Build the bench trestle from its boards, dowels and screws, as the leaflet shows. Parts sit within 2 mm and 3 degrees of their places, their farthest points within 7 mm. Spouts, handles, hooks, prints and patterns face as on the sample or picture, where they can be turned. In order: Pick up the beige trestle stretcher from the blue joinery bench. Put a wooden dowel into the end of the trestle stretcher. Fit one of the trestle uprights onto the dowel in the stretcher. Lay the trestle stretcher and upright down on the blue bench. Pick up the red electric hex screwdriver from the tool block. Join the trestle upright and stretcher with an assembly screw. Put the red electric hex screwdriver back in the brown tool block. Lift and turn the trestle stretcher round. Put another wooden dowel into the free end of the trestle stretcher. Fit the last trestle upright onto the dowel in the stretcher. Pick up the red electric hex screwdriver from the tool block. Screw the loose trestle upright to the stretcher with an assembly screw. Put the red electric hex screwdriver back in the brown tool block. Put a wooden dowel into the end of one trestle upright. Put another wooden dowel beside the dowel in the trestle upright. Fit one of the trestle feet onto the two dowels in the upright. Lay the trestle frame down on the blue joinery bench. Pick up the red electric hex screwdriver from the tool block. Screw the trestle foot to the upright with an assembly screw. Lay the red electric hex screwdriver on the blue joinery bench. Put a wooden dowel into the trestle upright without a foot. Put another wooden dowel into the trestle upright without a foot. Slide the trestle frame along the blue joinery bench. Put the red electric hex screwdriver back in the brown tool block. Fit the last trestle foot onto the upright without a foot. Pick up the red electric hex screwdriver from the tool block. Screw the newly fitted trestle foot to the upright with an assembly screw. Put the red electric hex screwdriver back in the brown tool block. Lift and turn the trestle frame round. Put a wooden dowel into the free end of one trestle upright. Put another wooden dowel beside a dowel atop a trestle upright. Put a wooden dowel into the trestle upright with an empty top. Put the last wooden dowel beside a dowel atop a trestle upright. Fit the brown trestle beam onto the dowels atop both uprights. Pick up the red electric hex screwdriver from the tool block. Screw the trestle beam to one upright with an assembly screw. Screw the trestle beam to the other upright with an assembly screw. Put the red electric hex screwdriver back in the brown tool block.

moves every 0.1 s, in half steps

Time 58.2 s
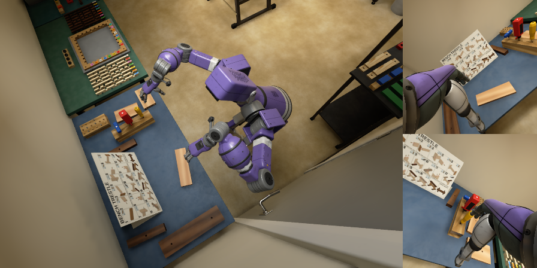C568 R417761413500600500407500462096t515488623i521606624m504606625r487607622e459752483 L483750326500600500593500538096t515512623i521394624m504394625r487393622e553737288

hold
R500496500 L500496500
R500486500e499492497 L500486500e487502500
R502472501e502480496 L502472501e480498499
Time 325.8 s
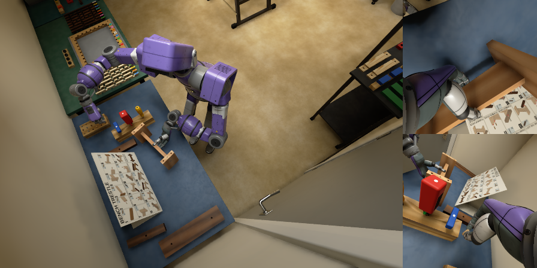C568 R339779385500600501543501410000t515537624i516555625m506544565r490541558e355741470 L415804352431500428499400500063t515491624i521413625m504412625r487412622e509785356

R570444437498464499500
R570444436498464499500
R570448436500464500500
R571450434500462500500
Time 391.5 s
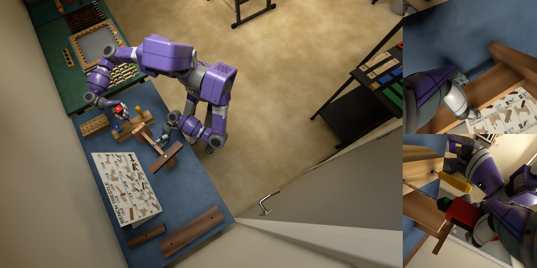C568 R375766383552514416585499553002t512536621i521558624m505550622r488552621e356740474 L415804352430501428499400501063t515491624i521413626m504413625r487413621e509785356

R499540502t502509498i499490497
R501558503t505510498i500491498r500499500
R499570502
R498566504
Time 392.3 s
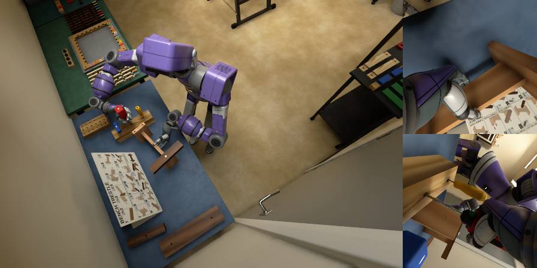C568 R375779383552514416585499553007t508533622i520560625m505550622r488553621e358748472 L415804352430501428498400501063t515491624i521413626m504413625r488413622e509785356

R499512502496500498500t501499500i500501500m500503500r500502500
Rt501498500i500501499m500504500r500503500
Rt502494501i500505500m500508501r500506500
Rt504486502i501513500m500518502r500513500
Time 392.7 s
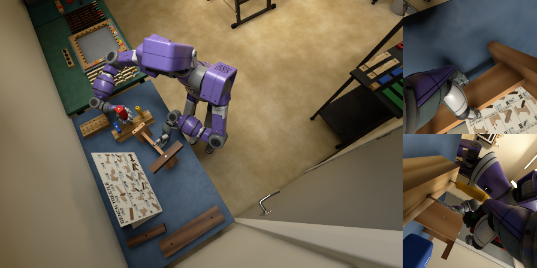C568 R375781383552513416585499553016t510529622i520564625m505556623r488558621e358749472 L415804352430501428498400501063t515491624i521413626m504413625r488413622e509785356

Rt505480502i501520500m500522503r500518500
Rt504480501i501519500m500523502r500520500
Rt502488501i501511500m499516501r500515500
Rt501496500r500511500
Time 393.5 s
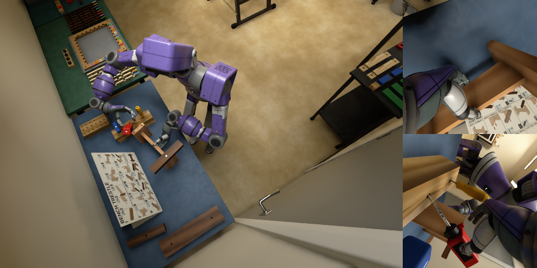C568 R375781383552513416585499553060t515509624i521584625m504584625r487585622e359749472 L415804351431500428498400501063t515491624i521413626m504413625r488413622e509785356

hold
hold
hold
hold
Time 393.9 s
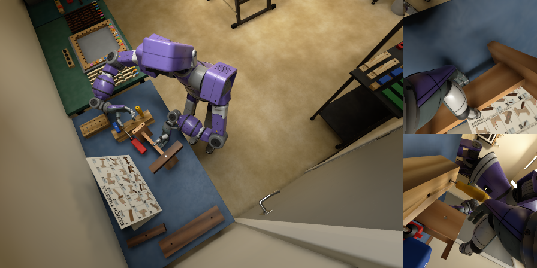C568 R375781383552513416585499553060t515509624i521584625m504584625r487585622e359749472 L415804352430501428498400501063t515491624i521413626m504413625r488413622e509785356

hold
hold
hold
hold
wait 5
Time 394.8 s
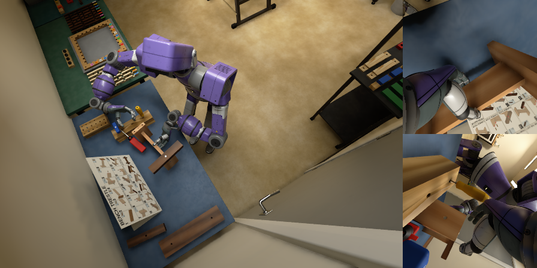C568 R375781383552513416585499553060t515509624i521584625m504584625r487585622e359749472 L415804351430501428498400501063t515491624i521413626m504413625r488413622e509785356

hold
R492496514
R483494527
R477494540
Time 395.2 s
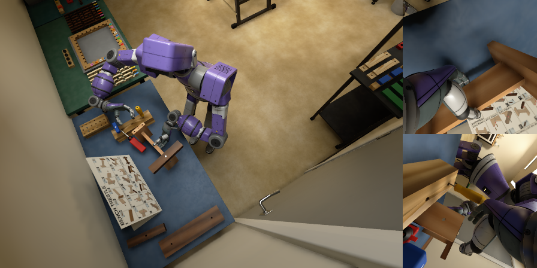C568 R373780387552513416585499553060t515509624i521584625m504584625r487585622e358747473 L415804351430501428498400501063t515491624i521413626m504413625r488413622e509785356

R472494549
R469492549
R470492548
R477494540
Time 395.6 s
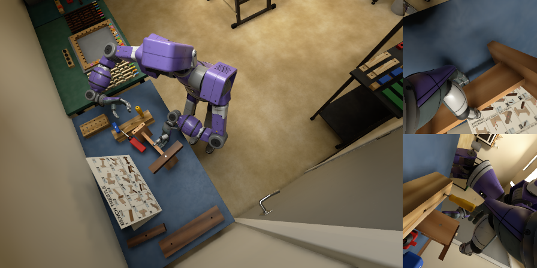C568 R366778397552513416585499552060t515509624i521584625m504584625r487585622e358740477 L415804351430501428498400501063t515491624i521413626m504413625r488413622e509785356

R482496529
R490498515
hold
hold
hold
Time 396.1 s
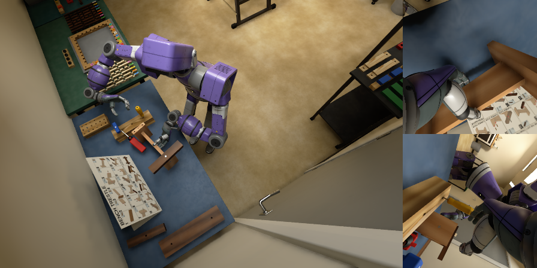C568 R365778400552513416585499553060t515509624i521584625m504584625r487585622e357738478 L415804351430501428498400501063t515491624i521413626m504413625r488413622e509785356

Rt500499500i499501500m500499500
Rt500495501i498506501m500488496r500493499
Rt500487501i496514501m501470480r501473489
Rt500482500i495518499m502464462r502457465
Rt501484498i496514497m502474459r502465451
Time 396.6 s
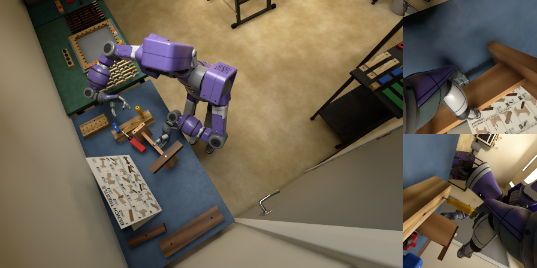C568 R365778400552513416585499553065t514497625i517599626m505554605r488556609e357738478 L415804351430501428498400501063t515491624i521413626m504413625r488413622e509785356

Rr502483461
hold
Ri500501500m500499494r500500492
hold
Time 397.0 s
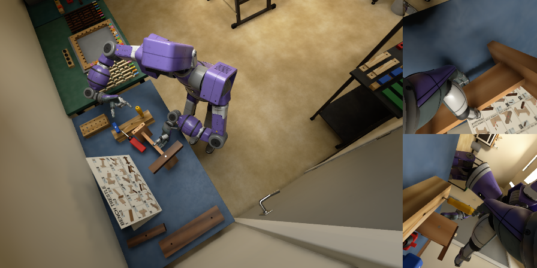C568 R365778400552513416585499553072t515488623i515606623m506543578r490539569e357738478 L415804352430501428498400501063t515491624i521413626m504413625r488413622e509785356

Rm500500497r500501497
hold
R490500502505504498500t500505502i500495502
R471502503512510495500t500511502i500489502
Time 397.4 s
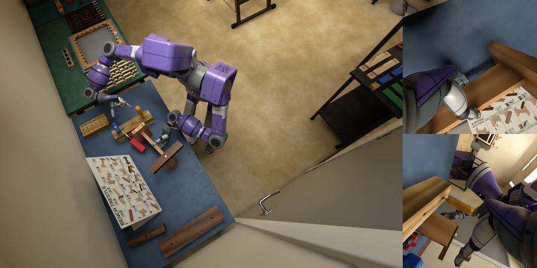C568 R364778400552514415586498552071t515488623i515605624m506543575r490540566e357738478 L415804352430501428498400501063t515491624i521413626m504413625r488413622e509785356

R452504504518518491500t500511501i500489501
R442506503524522490500t500512500i500488500
R439506504525524491500t500510500i500489500
R440506502525524491500t500511500i500488500
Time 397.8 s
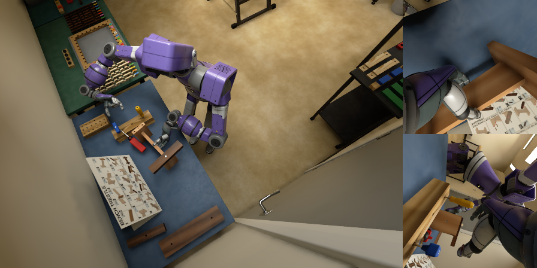C568 R352780400540524412592485537048t516504625i515589625m506543575r490540566e357739477 L415804352430501428498400501063t515491624i521413626m504413625r488413622e509785356

R441506500525524491500t500512500i500488500
R446508496525526491500t500511500i500489500 Lr499508500
R449512493525526491500t500510500i500488500
R452512493525526491500t500509500i500488500
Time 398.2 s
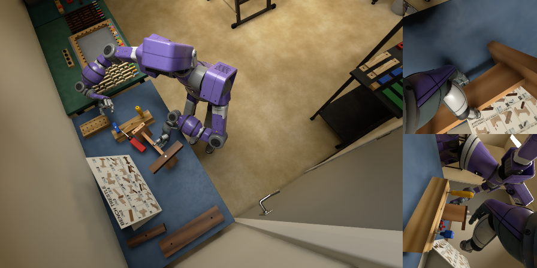C568 R339782400526539412595473516027t516517625i515574626m506543575r490540566e357740475 L415804352430501428498400501063t515491624i521413626m504413625r487413622e509785356

R457512491524524493500t500509500i500488500
R462510491524524493500t500510500i500494500
R465510488525526491500t500501499
R465510488525526491500t500506498i501492498m500500499r500500499
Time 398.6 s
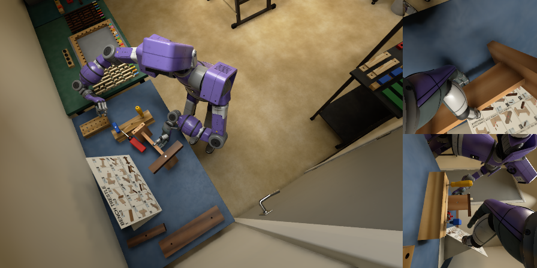C568 R330785398513554417594466492012t515527625i516564626m506543575r490540566e356740474 L415804351430501428498400501063t515491624i521413626m504413625r487413622e509785356

R469510490525526491500t500502500i500498500r499500500
R470510489525526491500r500500501
R473508488524524493500t499502501r500500501
R473508488524524493500t500503499i500497499
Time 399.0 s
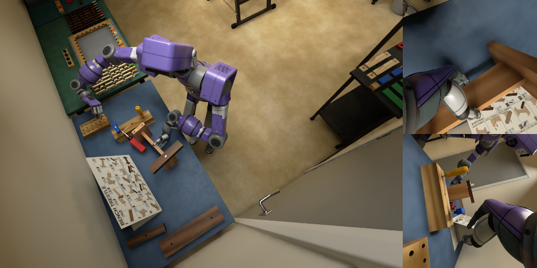C568 R323788396503568427587463469009t515529625i516562626m506543574r490540566e356739473 L415804352430501428498400501063t515491624i521413626m504413625r487413622e509785356

R474506489525526491500t500503500i500501500
R476506490525526491500
R478506491525524491500
R478508491525524491500
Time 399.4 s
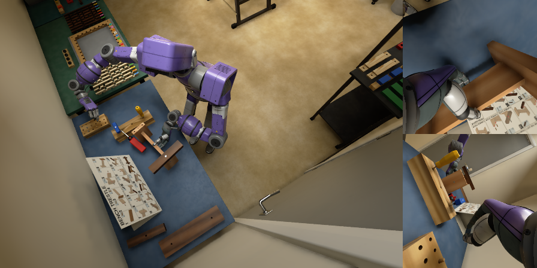C568 R318790394496581441577465446006t515532624i516562625m506543574r490540566e355737473 L415804352430501428498400501063t515491624i521413626m504413625r487413622e509785356

R478508491525524491500
R480508491525524491500
R482506491525524491500
R484506492525524491500
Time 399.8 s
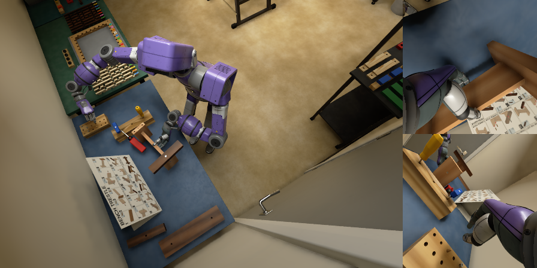C568 R313792393493590456565471430006t515532625i516562626m506543574r490540566e354737470 L415804352430501428498400501063t515491624i521413626m504413625r487413622e509785356

R484506492524524493500
R484508492525526491500
R486510492525526491500
R489510492525524491500
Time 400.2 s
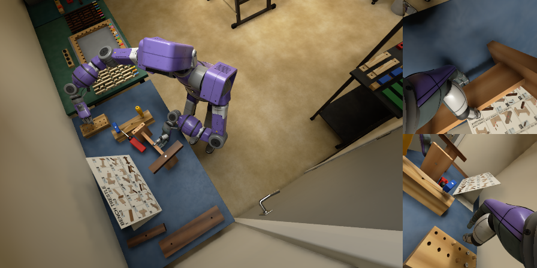C568 R310794392494597475549481415006t515532625i516562626m506543574r490540566e353737467 L415804352430501428498400501063t515491624i521413626m504413625r487413622e509785356

R490510493525524491500
R492512494525524491500
R494518494523522492500
R495528497516514495500
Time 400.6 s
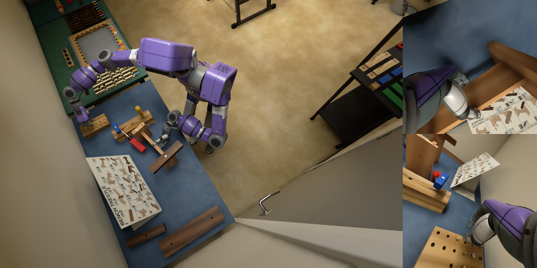C568 R308797391499600496530497405006t515532625i516562626m506543574r490540566e352738462 L415804352430501428498400501063t515491624i521413626m504413625r487413622e509785356

R496526498509508496500
R498514499
hold
hold
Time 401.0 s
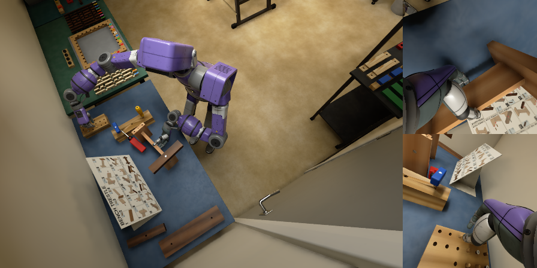C568 R308801390501600501527500404006t515532625i516562626m506543574r490540566e352739459 L415804352430501428498400501063t515491624i521413626m504413625r487413622e509785356

R500516500499500502500
R500534500
R500540500 Lm501519497r501509499
R500534500
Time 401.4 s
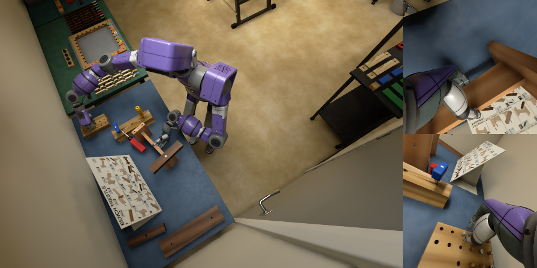C568 R307806390500600500527500404006t515532625i516562626m506543574r490540566e353742458 L415804352430501428498400501063t515491624i521413626m504413625r487413622e509785356

R500528500
R499522502
R500512500
hold
